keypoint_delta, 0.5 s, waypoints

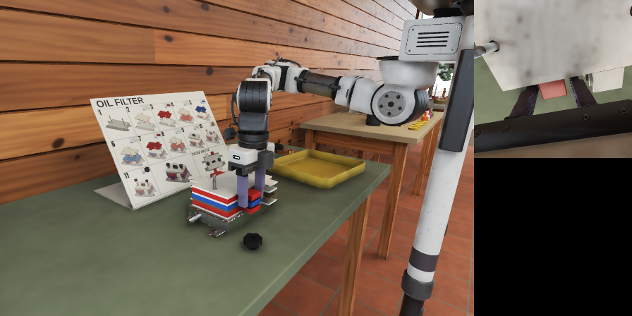R 37 280 625, 0 100 0, 62 0 78, 51. Base. Camera 346, 0 29 96, 100 -2 0

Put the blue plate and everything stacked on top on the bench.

R500500500515500519484499480
